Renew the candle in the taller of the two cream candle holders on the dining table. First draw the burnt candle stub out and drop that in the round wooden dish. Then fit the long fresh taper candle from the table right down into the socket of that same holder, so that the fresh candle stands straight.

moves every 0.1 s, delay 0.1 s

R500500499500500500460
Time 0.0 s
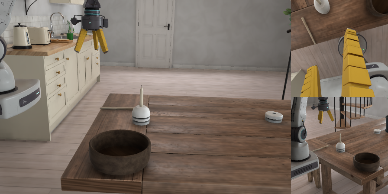C517 R446538542500600500496500400101e389453516

R505502500500500500460
R512505501500500500460
R522509502
R532512504500501499460
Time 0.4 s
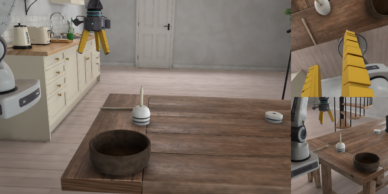C517 R449539542500600500496500400092e391454517

R539515507
R544516508
R546517508
R546518507
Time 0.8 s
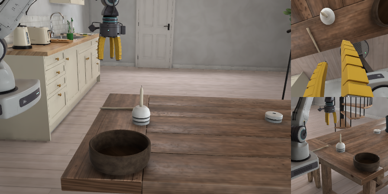C517 R466545545500600500495500400059e405462521

R546519507501500499500
R545520508
R542522507
R537525506501499498500
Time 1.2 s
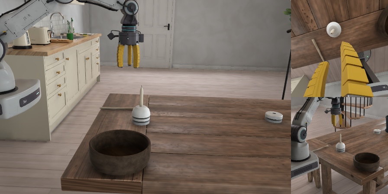C517 R486554549500600500495500400056e422479526

R531527505
R522530504
R513529502
R506523500
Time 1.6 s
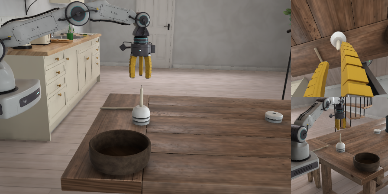C517 R497566551501600500496500400056e433499528

R502514499
R500506499
hold
hold
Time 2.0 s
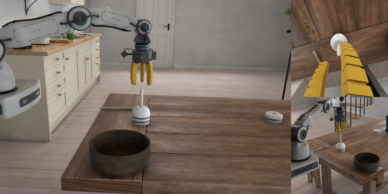C517 R498572551502600500496500400056e435503529

hold
hold
R499499499
hold
hold
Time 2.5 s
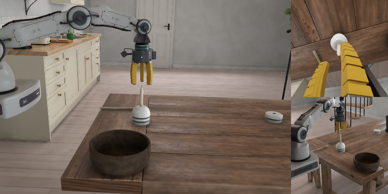C517 R498572551502600500496501400056e435503529

R499499499
hold
hold
R500509499500500500482
R500519499
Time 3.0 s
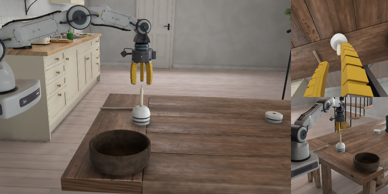C517 R498571551502600500496501400056e434502529

R499528499
R499531500500500500500
R499528500
R500520500
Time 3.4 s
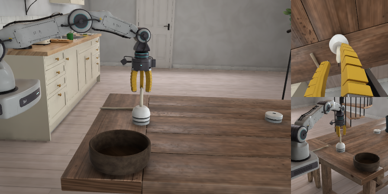C517 R498582551501600500496500400046e436507529

R500509499
hold
R499499499
R499500499500500500460
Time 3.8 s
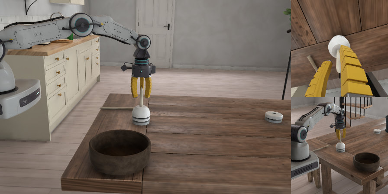C517 R498588551501600500496500400040e436509530

hold
hold
hold
hold
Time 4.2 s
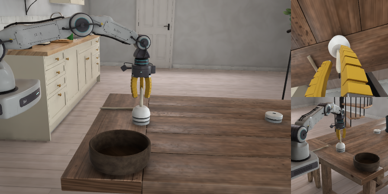C517 R498588551501600500496500400040e436509530

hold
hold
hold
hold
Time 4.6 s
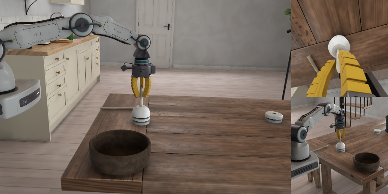C517 R498588551501600500496500400014e436509530

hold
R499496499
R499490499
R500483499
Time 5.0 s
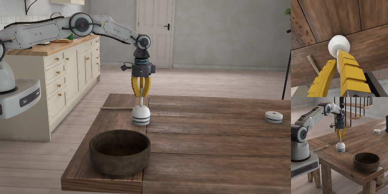C517 R498587551501600500496500400011e436509529

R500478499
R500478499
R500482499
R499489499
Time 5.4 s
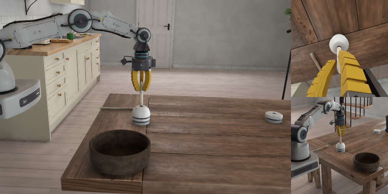C517 R498579551501600500496500400014e435505529

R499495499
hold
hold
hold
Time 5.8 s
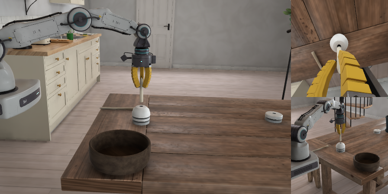C517 R498576551501600500496500400014e435504529

hold
R499500491500499499500
R497500480501499498500
R495500468501498496500
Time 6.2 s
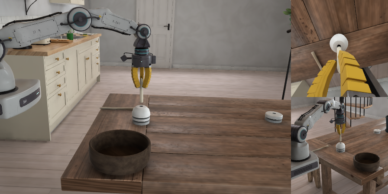C517 R498577550502600500497500400012e435503528

R493500459501498495500
R492501452501498494500
R492501448501498493500
R492501447500498493500
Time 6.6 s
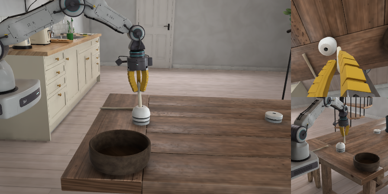C517 R495577534509600502499502400011e431489519

R492501446499498493500
R492501446499499494500
R492501446498499494500
R492502445498499493500
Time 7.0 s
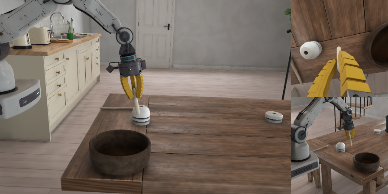C517 R492578512519598501502501400011e426479507

R492502445497500493500
R492501445496500494500
R492502445496500494500
R492505445495500494500
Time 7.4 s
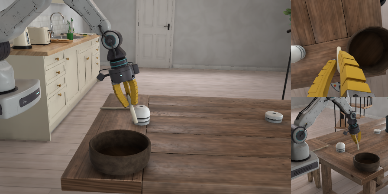C517 R488579489529596497503496400011e422475496

R492509446494499494500
R493517449493497494500
R493525454492496493500
R495533467492495494500
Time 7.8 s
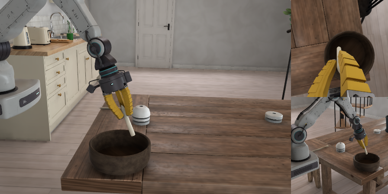C517 R485583468537592490504487401011e421476486

R497535481494494496500
R498529491495495497500
R499520497497497498533
R499510499499498499500
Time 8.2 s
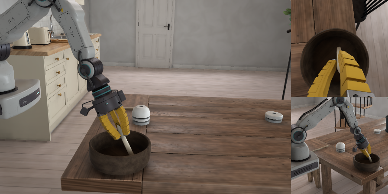C517 R483596459544588484511477403011e426485479

R500503500
hold
R500500500500500500500
hold
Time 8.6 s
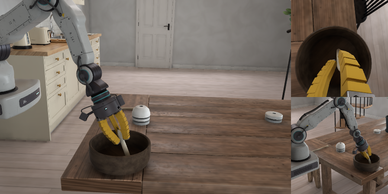C517 R483599458545588484512476404017e427487479

hold
hold
hold
hold
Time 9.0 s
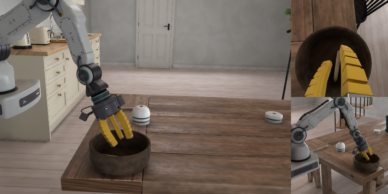C517 R483599458545588484512476404041e427487479

hold
hold
R500500500
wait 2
R498492501500498502495
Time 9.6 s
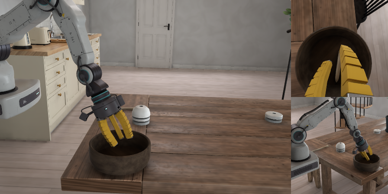C517 R483599458545588484512476404041e427487479

R495483505500496505500
R493477517500491508500
R492478530499486510500
R494485542499483509500
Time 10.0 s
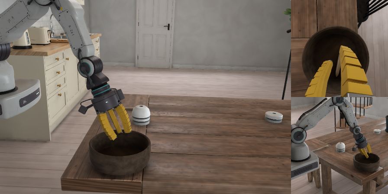C517 R482593462540591487520477405037e424481481

R495495550498481507500
R496501554498480505500
R496501555498480505500
R496501555498479505500
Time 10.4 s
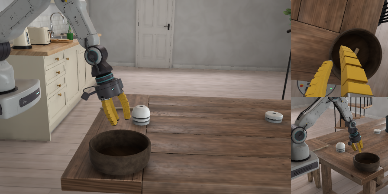C517 R480590481533594494548478415037e423477491

R496502555498479504500
R496502555498479504500
R496502556498479504500
R496501556498479504500
